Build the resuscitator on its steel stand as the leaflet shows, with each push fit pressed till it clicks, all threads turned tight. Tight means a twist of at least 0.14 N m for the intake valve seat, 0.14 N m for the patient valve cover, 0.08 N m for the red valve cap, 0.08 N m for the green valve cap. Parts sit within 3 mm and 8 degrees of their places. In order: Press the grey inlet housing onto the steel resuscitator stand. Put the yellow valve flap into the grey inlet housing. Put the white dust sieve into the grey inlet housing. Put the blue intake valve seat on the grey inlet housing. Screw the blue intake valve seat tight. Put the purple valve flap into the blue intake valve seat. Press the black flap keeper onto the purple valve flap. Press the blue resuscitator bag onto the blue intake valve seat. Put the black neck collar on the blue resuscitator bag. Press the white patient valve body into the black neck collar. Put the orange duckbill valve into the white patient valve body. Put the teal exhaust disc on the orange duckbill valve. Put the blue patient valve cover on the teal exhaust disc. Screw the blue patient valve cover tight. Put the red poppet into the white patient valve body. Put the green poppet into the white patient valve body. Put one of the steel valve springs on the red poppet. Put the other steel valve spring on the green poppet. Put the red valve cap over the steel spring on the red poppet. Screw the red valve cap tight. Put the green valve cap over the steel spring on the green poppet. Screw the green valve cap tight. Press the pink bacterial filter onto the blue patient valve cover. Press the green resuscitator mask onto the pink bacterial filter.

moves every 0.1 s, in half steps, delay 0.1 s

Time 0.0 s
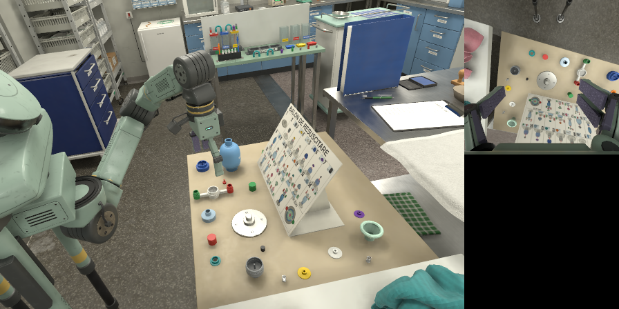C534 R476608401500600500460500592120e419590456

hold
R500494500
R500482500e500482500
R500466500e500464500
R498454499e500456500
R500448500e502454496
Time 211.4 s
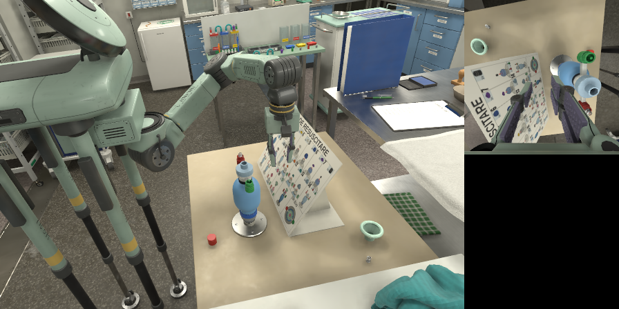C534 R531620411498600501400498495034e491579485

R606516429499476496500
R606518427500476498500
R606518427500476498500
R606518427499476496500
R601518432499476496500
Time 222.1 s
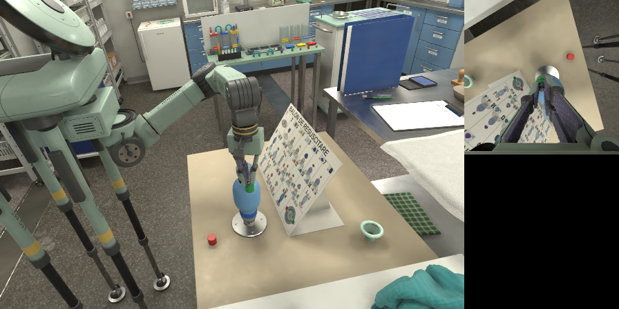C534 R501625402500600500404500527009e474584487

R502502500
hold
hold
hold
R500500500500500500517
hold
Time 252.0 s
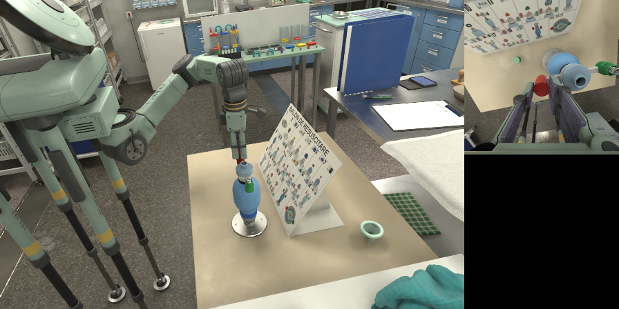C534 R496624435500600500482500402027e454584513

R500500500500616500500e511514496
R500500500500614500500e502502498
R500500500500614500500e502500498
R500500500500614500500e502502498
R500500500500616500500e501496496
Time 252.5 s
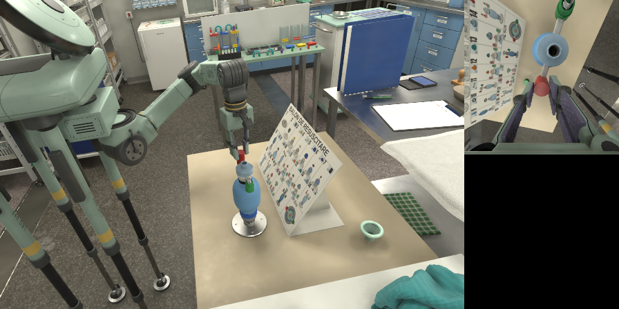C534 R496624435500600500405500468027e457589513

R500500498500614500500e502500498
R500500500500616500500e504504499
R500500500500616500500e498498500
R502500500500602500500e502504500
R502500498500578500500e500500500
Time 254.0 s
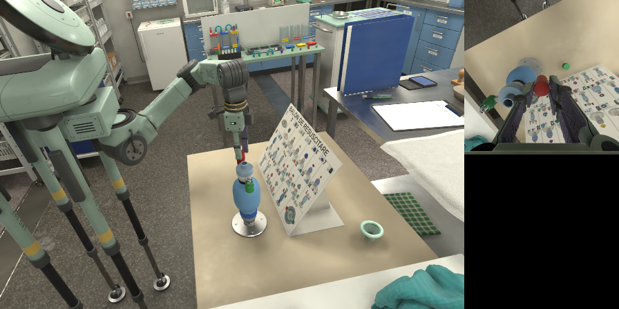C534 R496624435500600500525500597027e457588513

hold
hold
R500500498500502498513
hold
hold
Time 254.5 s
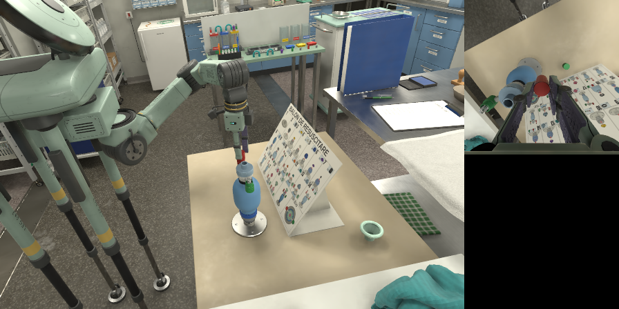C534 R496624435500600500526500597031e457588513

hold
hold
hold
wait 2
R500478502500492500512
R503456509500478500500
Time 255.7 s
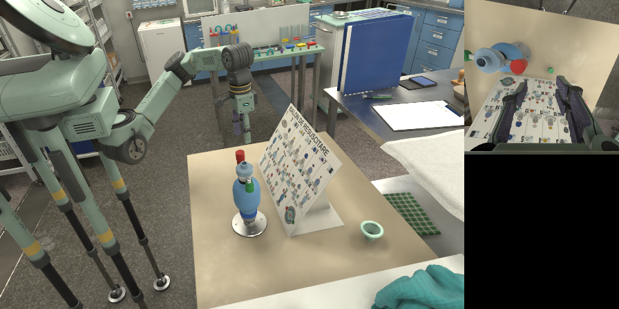C534 R501620454500600500453500589052e443581519

R517594554500408500500e476534532
R511608532500408500500e489542527
R505614517502406498500e493530517
R501616508502404498500e503546517
R500612502500406498500e509554516
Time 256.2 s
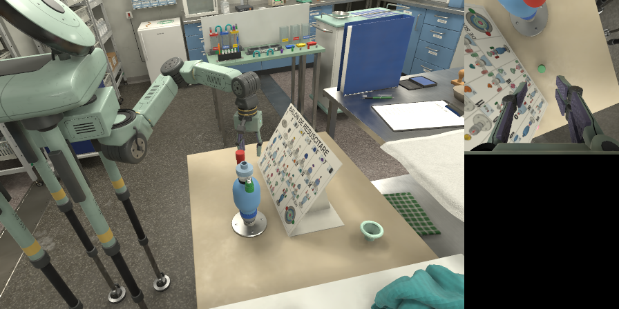C534 R504646463500600501404500528052e439588525

R500606500500404500500
R500592498500404500500
R500564500500406498500
R498546500500410498500
R500522500500446500500
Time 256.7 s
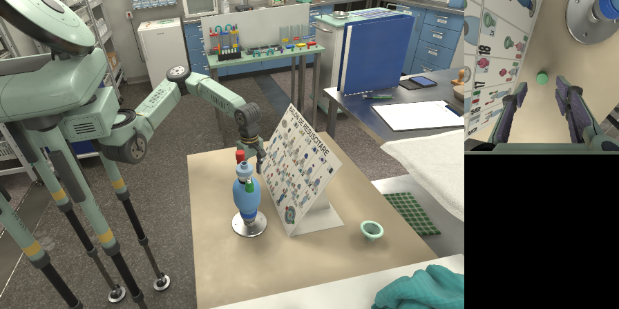C534 R504671463500600500419500442052e442596527

R500506500500482500500
hold
hold
R500512500
R500526500
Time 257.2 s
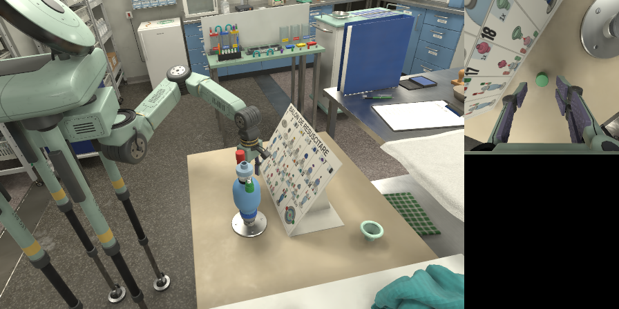C534 R504673463500600500429500429052e442595526

R498534500
R498536500
R500530500
R500520500
R500510500
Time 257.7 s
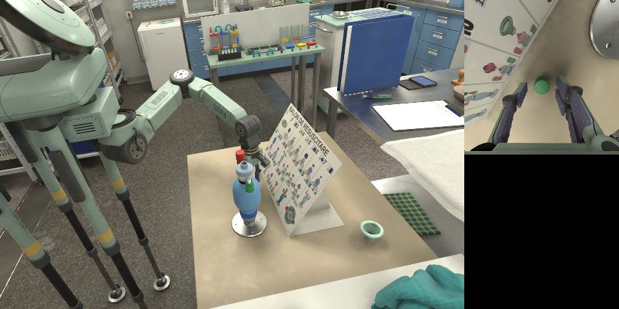C534 R504681463500600500429500430052e443599527

hold
hold
hold
R500498500500500500471
hold
R500500500
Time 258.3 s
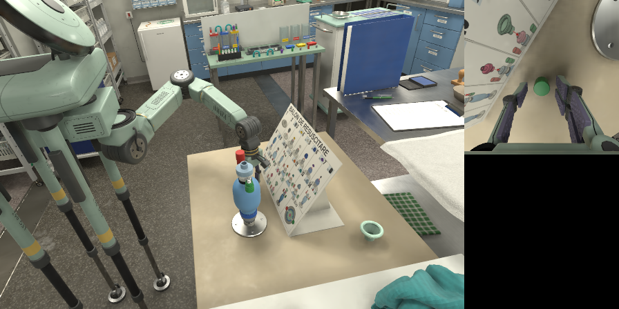C534 R504682463500600500429500430049e444600527

hold
hold
hold
hold
hold
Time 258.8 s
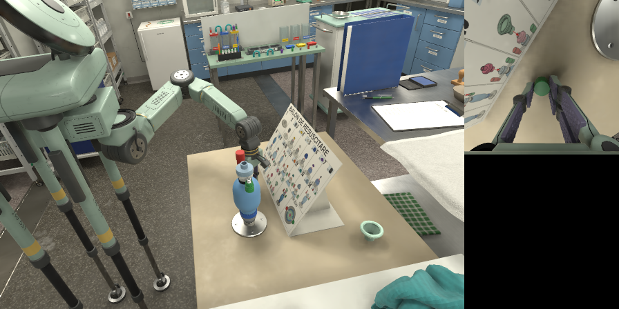C534 R504682463500600500429500430027e444600527

R500500500498500500495
hold
R500500500500500500500
hold
hold
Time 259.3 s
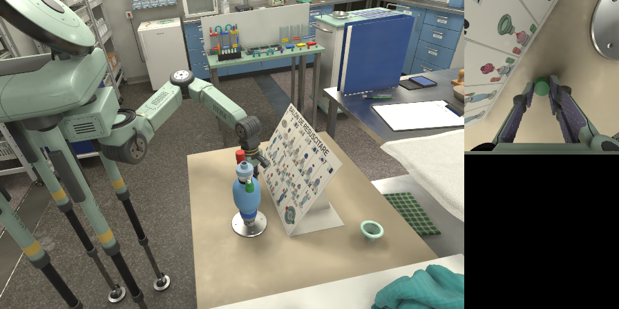C534 R504682463500600500429500430027e443600527

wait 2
R500478498500484500500
R503452492500468500500
R510426479500456500500
R518410469500450500500e516460476
R523402459500448500500e527478476
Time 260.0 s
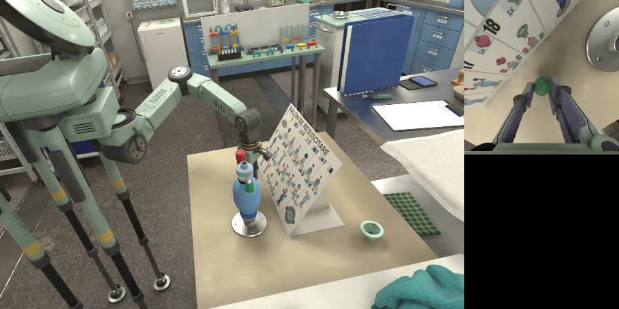C534 R505672461500600500445500416027e443594525

R525398452500448500500e537492472
R527396448500448500500e543486465
R528396446500448500500e546480457
R528396446500446500500e545472451
R526400446500448502500e536456445
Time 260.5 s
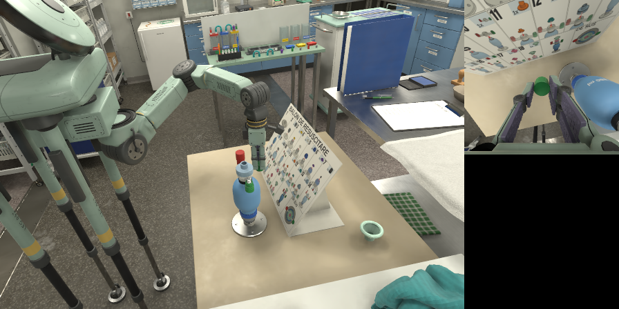C534 R512641446500600500497500400027e455587514

R519400438500448500500e539462440
R510402429500446500500e537464438
R496418418500448500500e534464435
R479432409500448500500e534470435
R460458404500448500500e537492441
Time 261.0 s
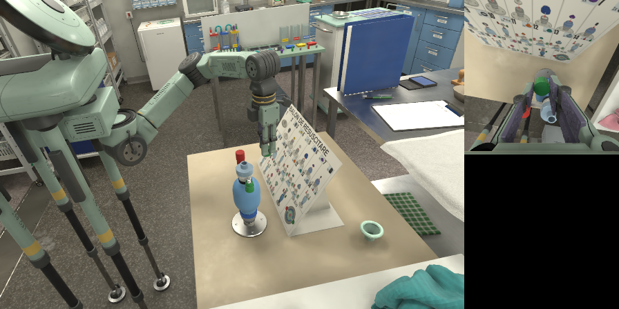C534 R515618430500600500541500409027e463578500

R448484404500448500500e529492448
R446506411500446500500e526498456
R454520427500448500500e522506465
R471532456498458502500e515510482
R487536481498468502500e513518498
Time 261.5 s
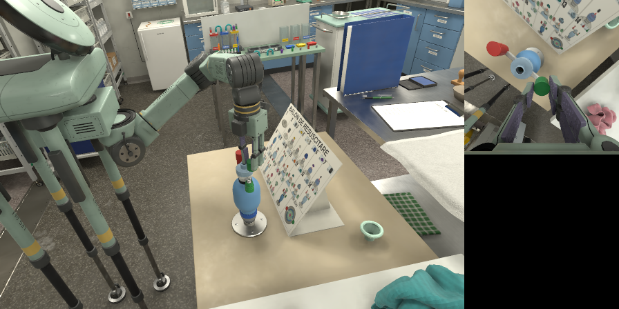C534 R502614405501600501580500439027e470576486

R497524495498482500500e510518504
R500510500500494500500
hold
hold
R502502502
R502506502
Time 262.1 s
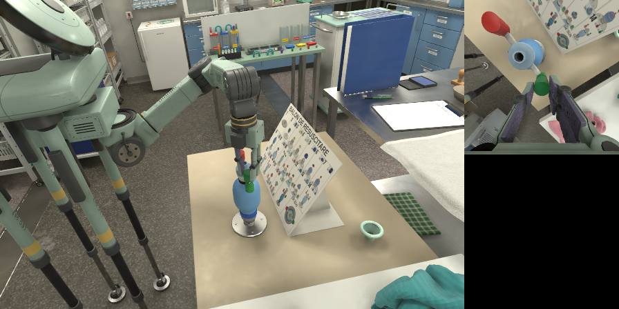C534 R501619403500600500588500452027e472579486

R500508500
R500510500
R500510500
R500510500
R500510500
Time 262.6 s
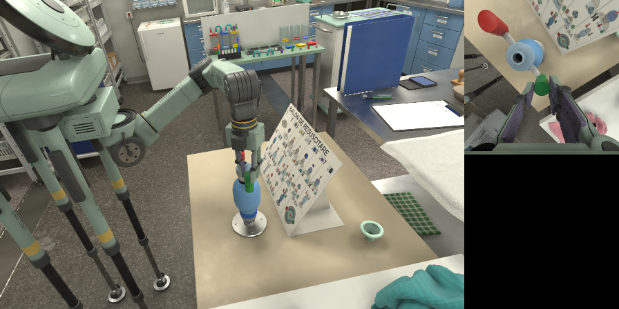C534 R501621403500600500588500452027e472580486

R500510502
R502510502
hold
hold
R500502500500546500500
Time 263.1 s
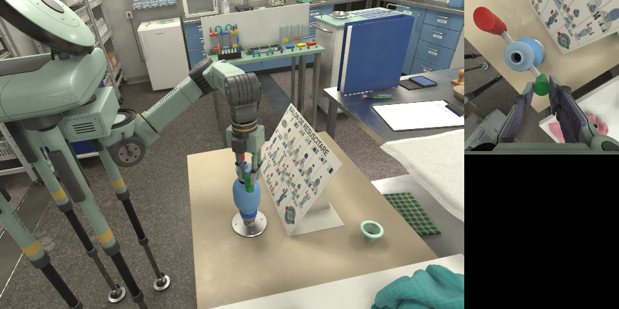C534 R501623403500600500588500452027e473580487

R500502500500594500500
R500502502500612500500
R502502502500614500500
R502502500500614500500e511522498
R500502500500612500500e502504498
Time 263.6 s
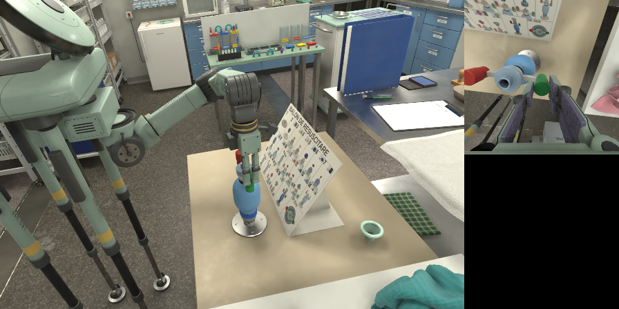C534 R501623403500600500519500402027e477588486

R500502502500610500500e500500500
R502502502500612500500e502504500
R502502500500614500500e500500500
R500502500500612500500e502504498
R500502500500612500500e500500500
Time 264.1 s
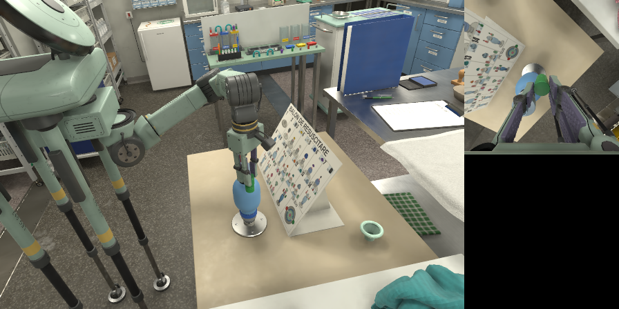C534 R501623403500600500423500436027e477589486

R500502500500612500500e502504498
R500502500500610500500e500500500
R500502500500612500500e496492499
R500502500500612500500e500500500
R500502500500612500500e500500500
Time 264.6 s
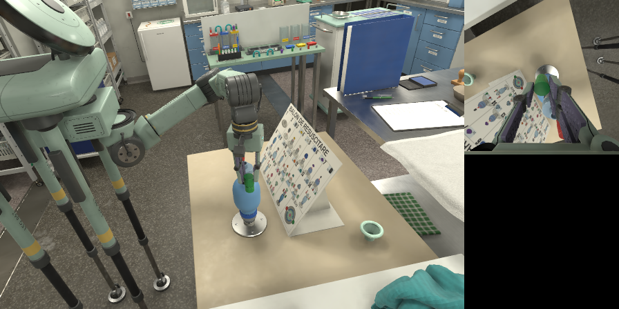C534 R501623403500600500406500535027e477589486

R500502500500614500500e502502498
R500500500500612500500e500500500
R500500500500612500500e502504498
R500500500500612500500e500500500
R500500500500612500500e500500498
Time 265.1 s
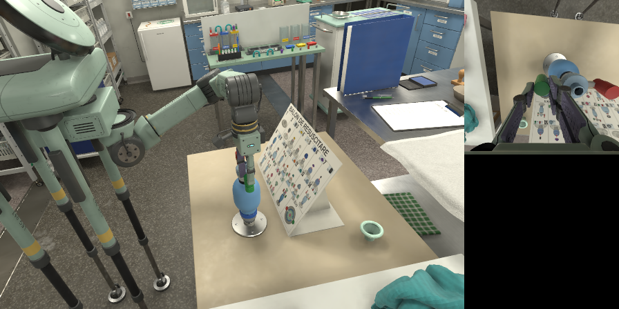C534 R501623403500600500487500599027e477589486

R500500500500612500500e500500500
R500500500500614500500e502504500
R500500500500604500500
R500500500500564500500
R500500500500522500500
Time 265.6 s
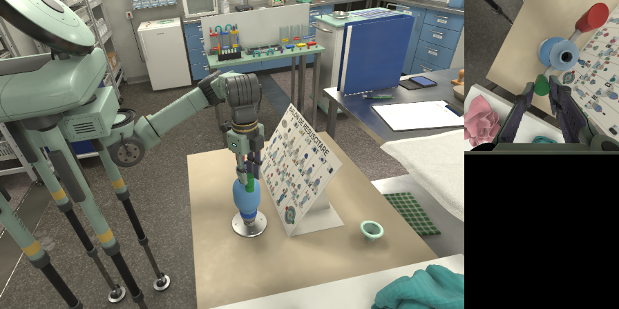C534 R501623403500600500576500566027e478591485

hold
hold
R500500500500500500510
hold
hold
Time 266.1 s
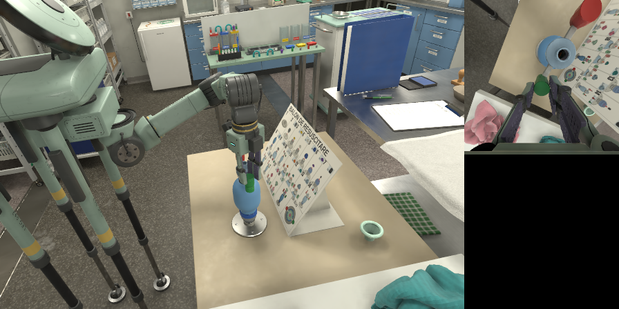C534 R501623403500600500578500562030e479592485

hold
hold
hold
R500500500500474500500
R500500500500428500500
R500500500500394500500e478456508
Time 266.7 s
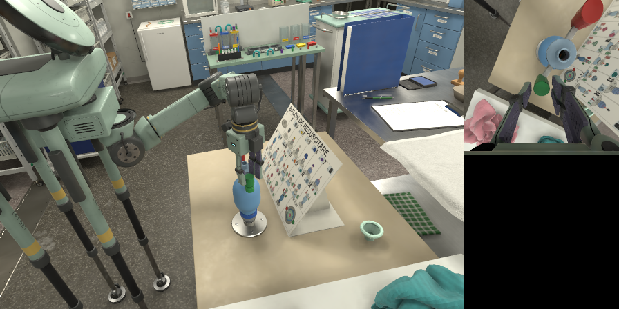C534 R501623403500600500573500568037e478591485

R500498502500384500500
R500498502500384500500
R500500500500384500500e486476502
R502500500500382500500e492486501
R502500500500384500500e500500500
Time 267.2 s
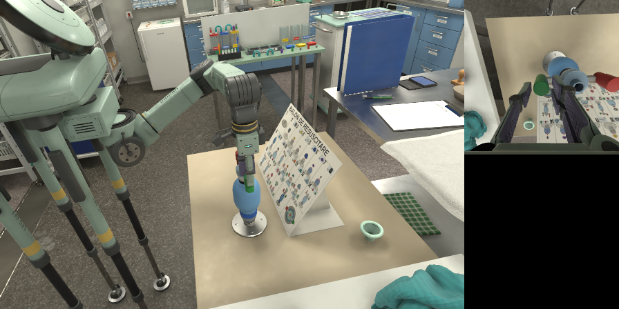C534 R501623403500600500477500597037e473581487

R500500500500384500500e500498498
R500500500500382500500e500500500
R500500500500382500500e500500502
R500500500500384500500e500500502
R500500500500386500500e502506500
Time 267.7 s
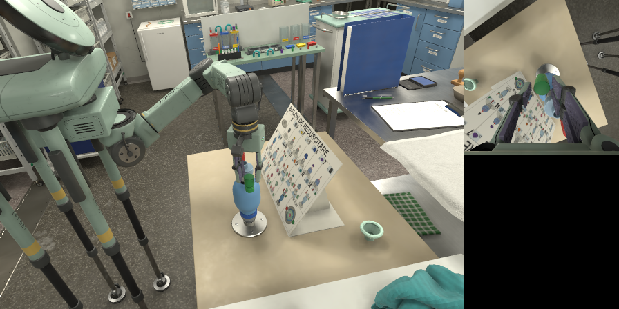C534 R501623403500600500403500523037e473580487

R500500500500382500500e502504498
R500500500500386500500e498498502
R500500500500386500500e500500502
R498500500500384500500e498496502
R498500500500382500500e500500500
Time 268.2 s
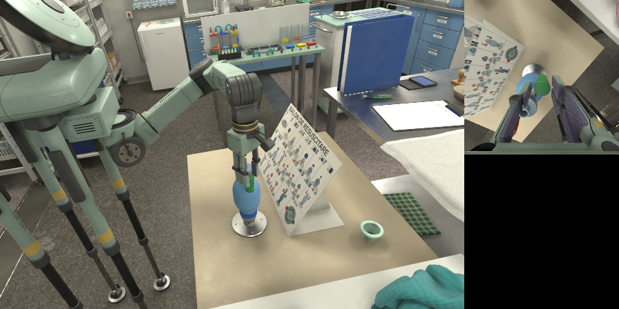C534 R501623403500600500435500424037e473581487

R500500502502386500500e498498500
R500500500500384500500e500500500
R500500500500384500500e504508501
R500500500500384500500e500500500
R500500500500384500500e500500498
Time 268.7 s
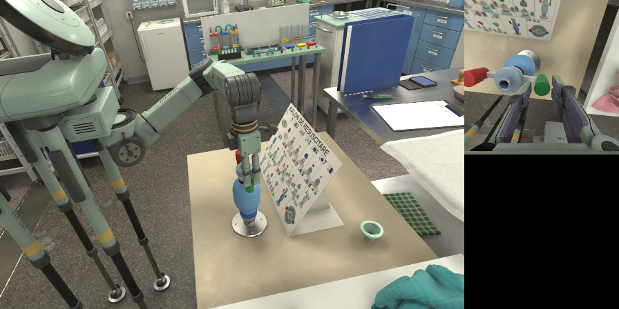C534 R501623403500600500538500408037e473581487

R500500500500382500500e494486499
R500500500500412500500
R500500500500456500500
hold
R500500500
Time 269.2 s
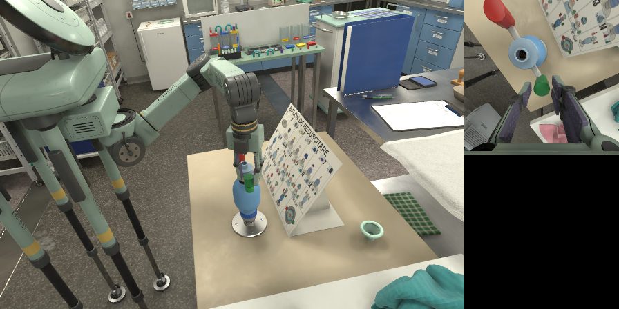C534 R501623403500600500595500469037e471577487

hold
R500500500500500500486
hold
hold
hold
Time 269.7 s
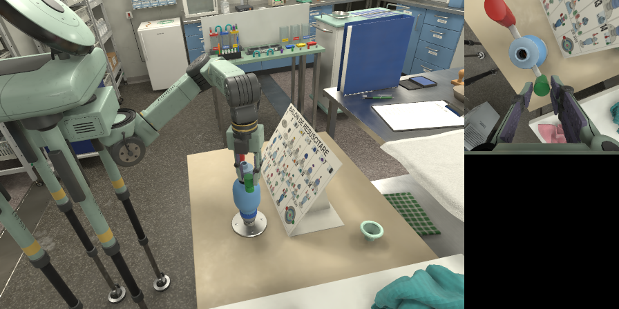C534 R501623403500600500595500469029e471577487

hold
hold
R500500500500502500495
hold
R500500500500526500500
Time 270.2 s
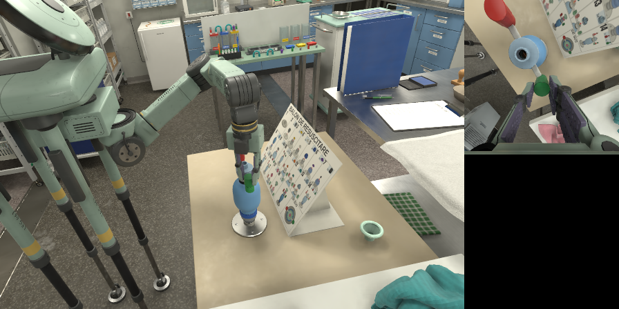C534 R501623403500600500595500468027e471577487

R500500500500572500500
R500500500500604500500e525546496
R500500500500614500500
R500500500500616500500
R500500500500616500500e513522496
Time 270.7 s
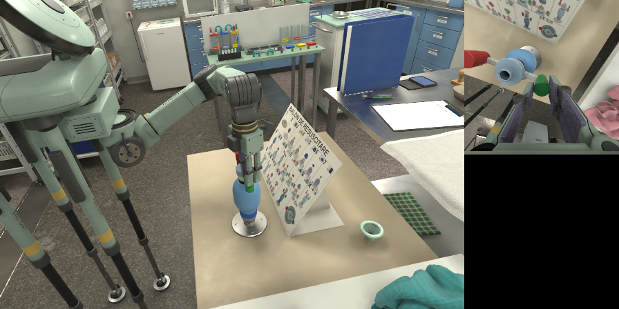C534 R501623403500600500544500410027e475586487

R500500500500618500500e507510495
R500500500500616500500e502502498
R500500500500614500500e502504498
R500500500500614500500e498494500
R500500500500616500500
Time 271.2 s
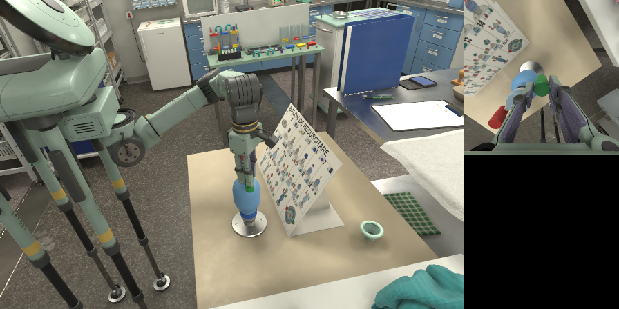C534 R501623403500600500439500421027e477589486

R500500502500616500500e500500500
R500500500500616500500e498496500
R500500500500616500500e496494501
R500500500500616500500e500500498
R500500502500614500500e500500500
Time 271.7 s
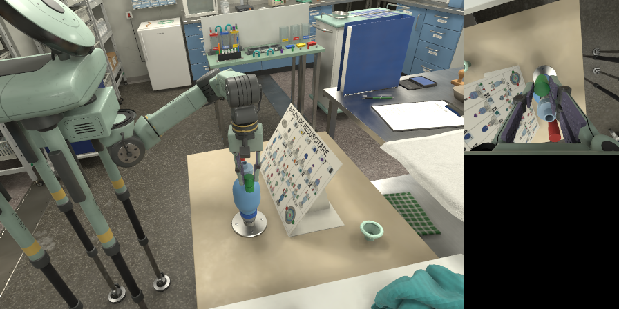C534 R501623403500600500401500517027e477589486

R500500500500618500500e498494500
R500500500500614500500e500500500
R500500500500616500500e502502498
R500500500500616500500e502502498
R500500500500616500500e500500498
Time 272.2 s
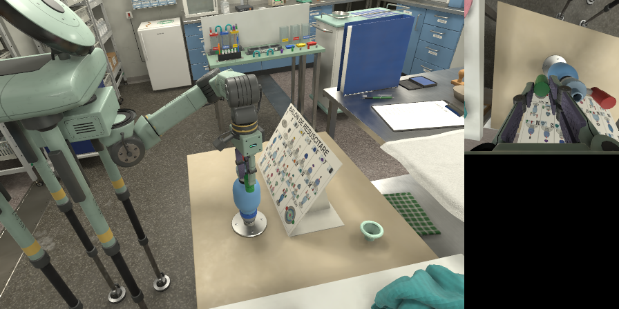C534 R501624403500600500471500596027e477589486

R500498500500616500500e503504496
R500498500500614500500e498494500
R500498500500616500500e500500498
R500498500500588500500
R500498500500542500500
